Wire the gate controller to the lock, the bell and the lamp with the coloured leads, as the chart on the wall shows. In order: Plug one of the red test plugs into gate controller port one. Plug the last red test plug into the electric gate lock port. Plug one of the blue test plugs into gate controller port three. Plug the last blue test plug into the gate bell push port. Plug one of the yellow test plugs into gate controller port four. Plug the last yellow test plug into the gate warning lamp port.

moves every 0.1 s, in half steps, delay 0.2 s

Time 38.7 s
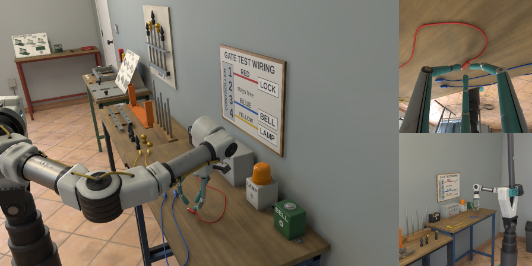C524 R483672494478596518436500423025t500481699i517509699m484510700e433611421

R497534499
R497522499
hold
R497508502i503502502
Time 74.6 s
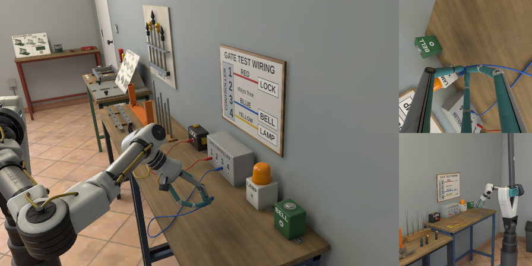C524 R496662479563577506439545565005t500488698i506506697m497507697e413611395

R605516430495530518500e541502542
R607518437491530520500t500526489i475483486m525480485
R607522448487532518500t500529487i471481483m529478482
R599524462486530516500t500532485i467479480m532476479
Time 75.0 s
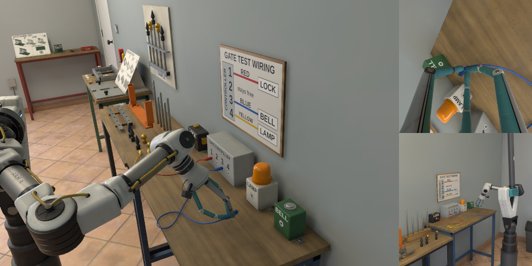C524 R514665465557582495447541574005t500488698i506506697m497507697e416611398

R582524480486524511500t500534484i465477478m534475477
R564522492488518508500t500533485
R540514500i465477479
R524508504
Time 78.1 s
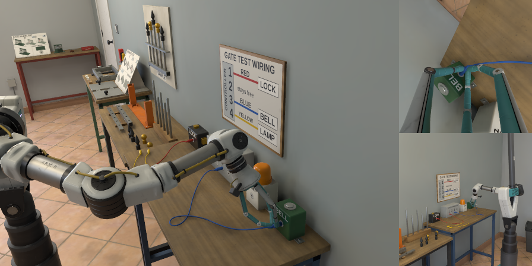C524 R544671462548585478458544580006t500489698i508506697m501507697e436612427

R503496505t500513496i487491494m507489495
Rt500508499i494495498m500492499
Rt500506499i496496499m498494500
Rt500508498i494495498m500493499
Rt500510497i491494497m503492498
Rt500511497i489493496m504491497
Rt500512496i488492495m505490496
Rt500513496i487492495m507489496
Rt500514495i485491494m508489495
Rt500515495i484490493m509488494
Rt500516494i483489492m511487493
Rt500517494i481488492m512486493
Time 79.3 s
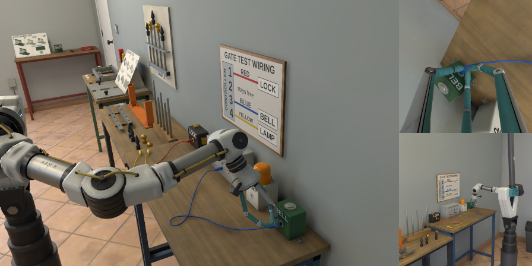C524 R544671462548585478458544580007t500489699i509506698m500507697e436612427

R500498504t500518493i480488491m513485492
R499498503t500519493i479487490m514484491
R498498501500500500500t500510497i489493496m507492496
Rt500499500i500500501m500500501
Ri501500500m499500500
Rt500498500i501500500m498501500
Rt500498500i502501500m498501500
Rt500498500i502501500m497501500
Rt500495500i506503500m488504501
Ri505502500m484503502
R497496502i504501501m481503503
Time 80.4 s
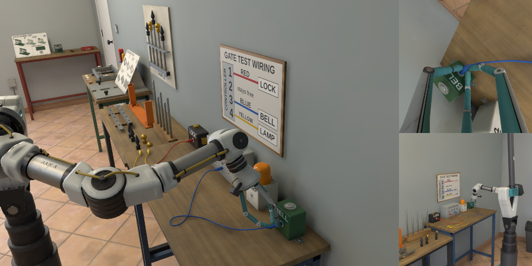C524 R545671462548585478458544580013t500485699i512508699m498508697e435612427

Ri504500502m479503504
Rm478502504
Rt500500501i505500501m477502504
R500492507m476501504
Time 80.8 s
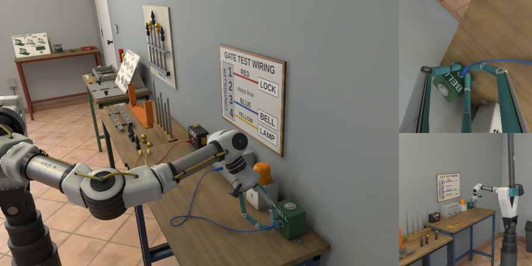C524 R544672461548585478458544580020t500481699i514510699m493510697e435612426

R496488509m476501503
R487480513m475501503
R472470523m475502503
R454464536502496499500
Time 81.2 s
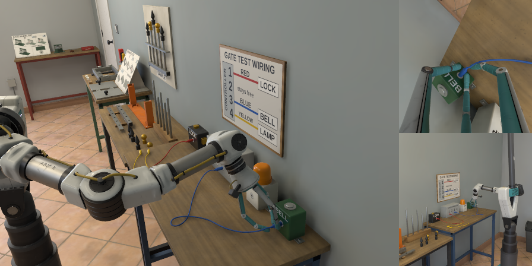C524 R543672461548585478458544579024t500480700i517510700m489510699e435612425

R437464554504488500500m487499502
R423468573509480499500i498500500m494500501
R412472585510476496500m512499499
R407476593510472494500m517499498
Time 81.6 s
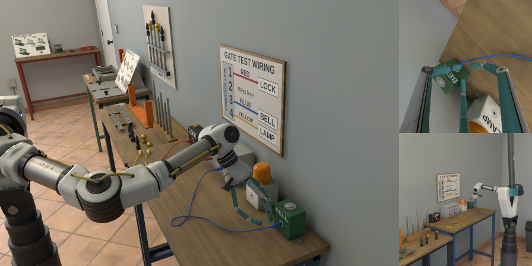C524 R537667466549585481456543578039t500480700i519510700m466511702e433612422

R407482600511470491500m514499498
R409484603511470491500m507499499
R411488602511470491500
R412488604511472491500e493510493
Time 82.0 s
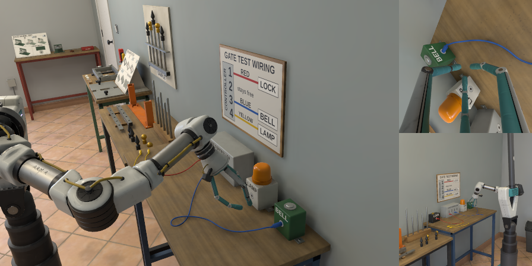C524 R523663482554584494446541573028t500480700i517510700m480510700e430613416

R413490605511472491500e496508498
R414492607509472492500
R417494608508470490500
R417494608506472491500
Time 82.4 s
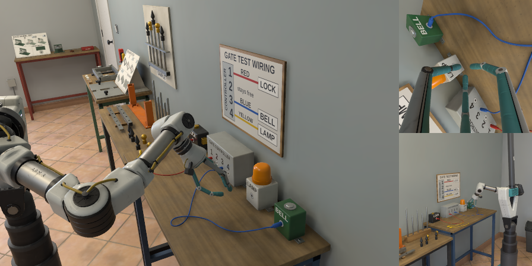C524 R509661500559580508436540566026t500480700i517510700m483509700e428615415

R419494607506472491500
R417494608506472494500
R420496608505472497500e519512540
R420496608502474499500
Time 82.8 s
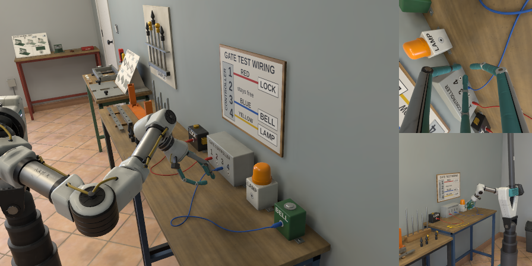C524 R495660519561576521428542556026t500480700i517510700m483509700e430618419

R421496610500474500500
R422496612497474502500
R422498612496474505500
R422498612495474508500
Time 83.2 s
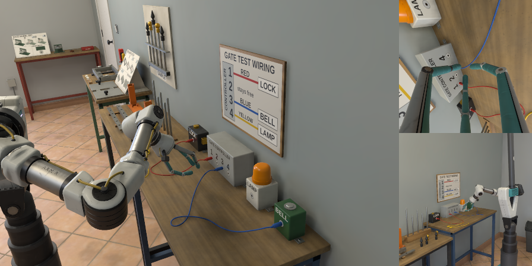C524 R482660538558575532421542545026t500480700i517510700m483509700e434620428

R425500612493474512500e525502591
R425500612491472513500e522496598
R426500614488472515500
R426500614487472518500
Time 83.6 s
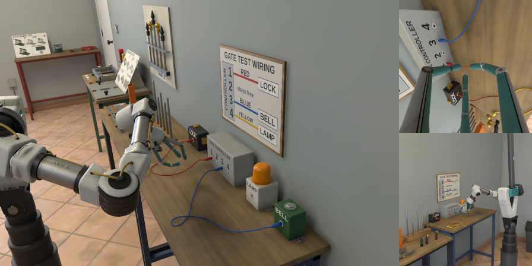C524 R468660558550578538414540531026t500480700i517510700m483509700e439622444

R427500616487472520500
R428502615485472521500
R428504615485472524500
R428506615485470524500
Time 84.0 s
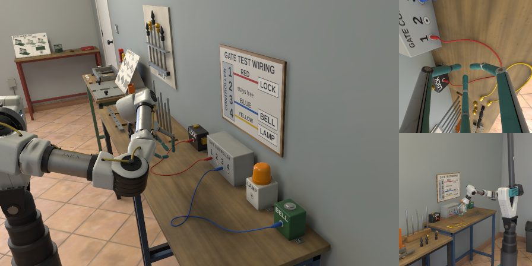C524 R455661577535585539406532514026t500480700i517510700m483509700e441621464

R430508616484470527500
R432512612484470527500
R435516606486472526500
R445520592489476524500
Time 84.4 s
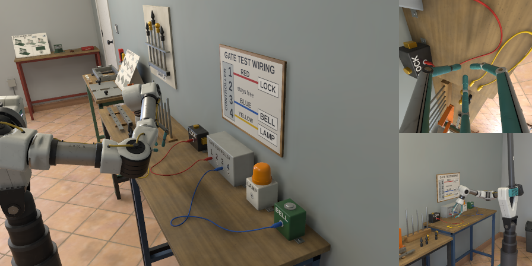C524 R442663596516592535402519495026t500480700i517510700m483509700e440619486

R455522574491480520500
R469522551494486513500
R479518530
R490512514
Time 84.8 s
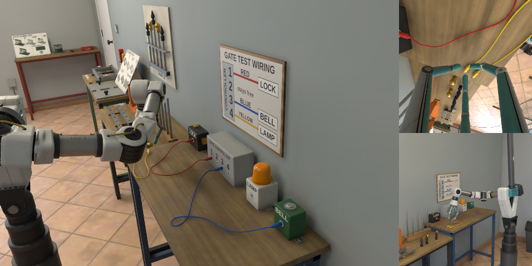C524 R431667612497596528402503479026t500480700i517510700m483509700e433617505

hold
hold
hold
hold
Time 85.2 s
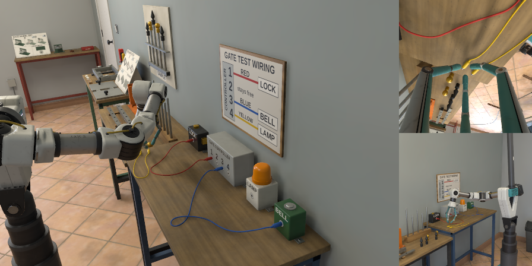C524 R429669616493596526403500476026t500480700i517510700m483509700e431618510

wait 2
R496502500500502500500
R491508501500506500500
R488522503500514500500
R488538503500518500500
R489548502500516500500
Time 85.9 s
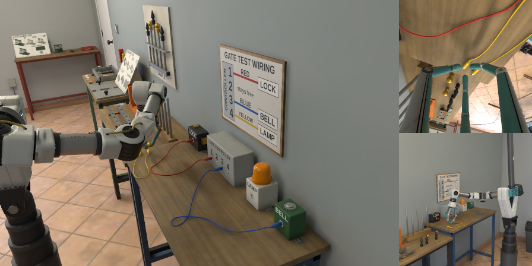C524 R428670616493596527403500477026t500480700i517510700m483509700e431618509

R493550500
R496538500
R497524499
R498512501
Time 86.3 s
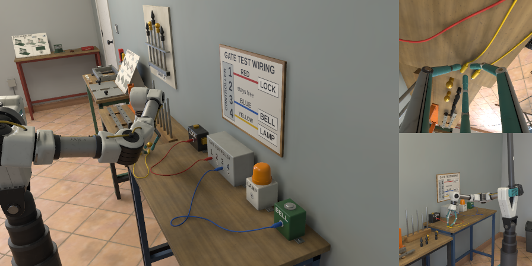C524 R427677617496596527401500485026t500480700i517510700m483509700e430622509

hold
Rt500506500i499499502m505498500
hold
Rt500506500m505497500
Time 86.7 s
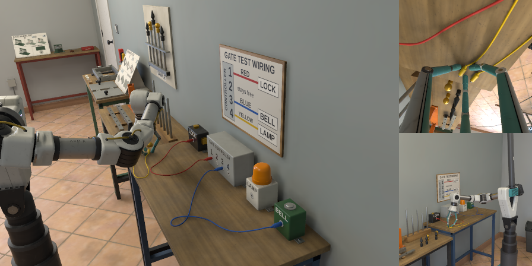C524 R427679616496596527401500486024t500480700i514509698m483509700e430623508

Rt500502500i500498502m501499500
Ri499498502
Rt500501499
Rt500506498i500498500m506496498
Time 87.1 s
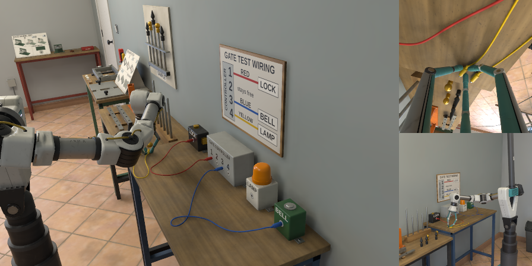C524 R427679616496596527401500486014t500486700i509507698m487508700e429623509

Rt500513496i492494497m515491494
Rt500519493i485489493m522487490
Rt500520493i482487492m519486491
R497502502t500518493i483487491m512486493
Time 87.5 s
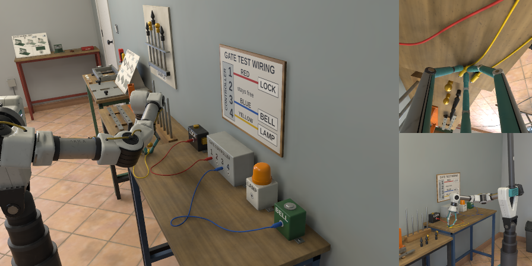C524 R427680616496596527401500486009t500487699i507506698m493507698e429624509

R497494502m510485494
R497486502
R497474502
R497466502t500513496i493490496m504488497
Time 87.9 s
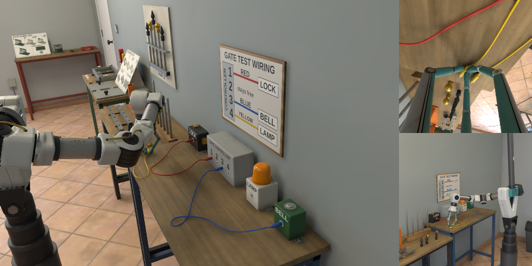C524 R427680616496596527401500486006t500488699i506506697m495507698e429624509

R498466501
R498472501t500515495i493489496
R498480501t500514495i491492496m511491495
hold
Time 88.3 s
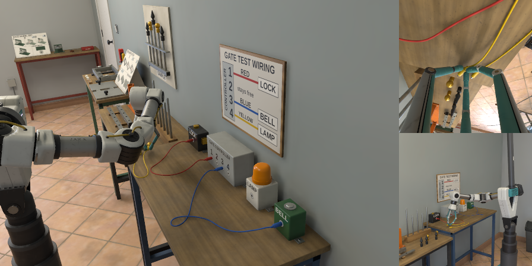C524 R427675617496596527401500486006t500487699i505505697m494506698e430621509

hold
R497496499
hold
hold
R498498501
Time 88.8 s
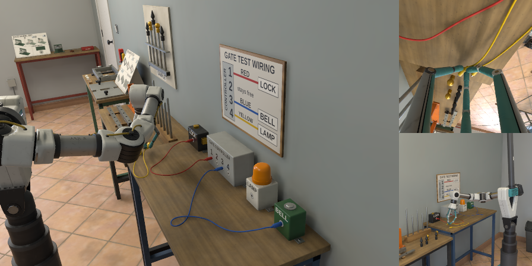C524 R427673617496596527401500486006t500487699i505506697m494506698e430620509

Rt500517494i488490494m514489493
R498494501t500525490i478484488m523483487
R501486497502500499500t500526489i477483487m525482486
R505472485506506494500i476483487
R514460470511514488500i477483487m524481486
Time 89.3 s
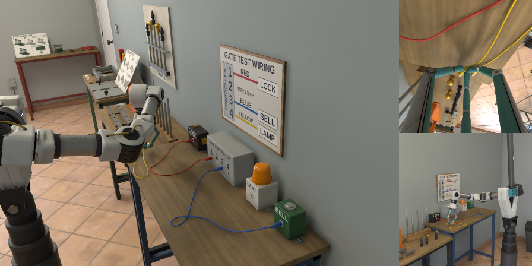C524 R427672617496596527401500486005t500488699i504506697m495507698e430620509

R524454444520524480500
R538456421529532474500
R551466401534538471500e538524359
R559474388534542471500t500526489i475481485m526480484e528530351
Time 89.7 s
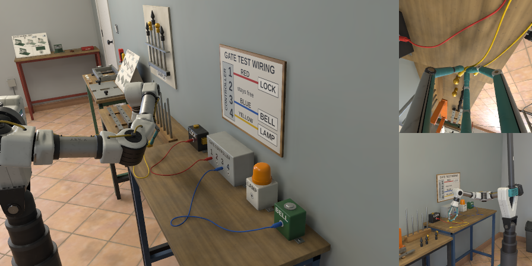C524 R431666611506594535400509495005t500489699i504506697m496507698e434619502

R564484385532544475500t500530487i471479482m530477481
R567490386528542480500t500533485i467477479m534475478
R571494388522540486500t500534484i466476478m535474476
R573498392518540491500
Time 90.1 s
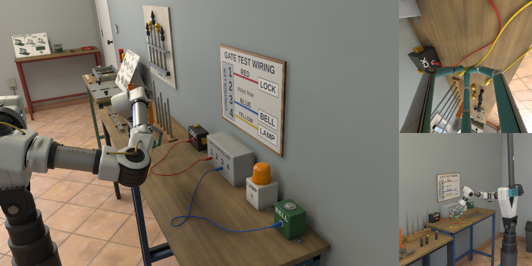C524 R443661593531582548405523522005t500489699i504506697m496507698e440623478

R577500394512540497500t500527489i474481485m527478483
R578504396507538503500t500524491i478483488m524480486e489504405
R583504397504538510500i478483487e489494417
R585506398501538516500e490490425
